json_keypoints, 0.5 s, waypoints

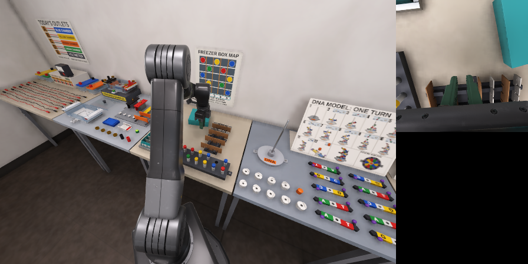R 504 -348 891, 0 0 -100, 64 -77 0, 15. Base. Camera -93 -37 1443, 67 -32 -67, -43 -90 0
{"arm": {"points": [503.9, -348.2, 1010.8, 492.5, -334.2, 890.8, 515.0, -361.1, 890.7]}, "base": [0.0, 0.0, 0.000]}

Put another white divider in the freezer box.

{"arm": {"points": [477.5, -463.1, 995.7, 466.8, -449.5, 875.7, 489.5, -476.2, 875.8]}, "base": [0.1, 0.0, 0.000]}
